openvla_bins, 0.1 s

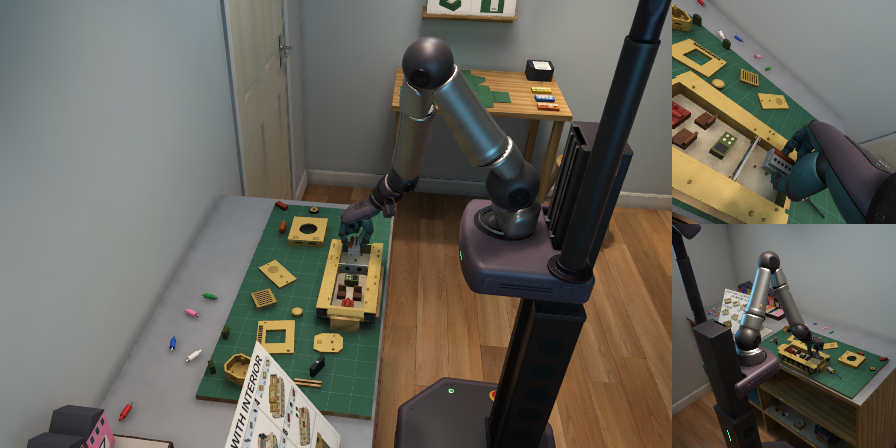R 51 52 1490, 0 81 58, -99 -8 11, 14, tips 15 27 124, 15 67 125, 7 45 63, -11 42 56, -22 42 51. Base. Camera 1010, 0 -82 -58

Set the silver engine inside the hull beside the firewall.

128 133 132 128 128 128 1 128 128 128 128 128 128 128 128 128 128 128 128 128 128 128 128 128 128
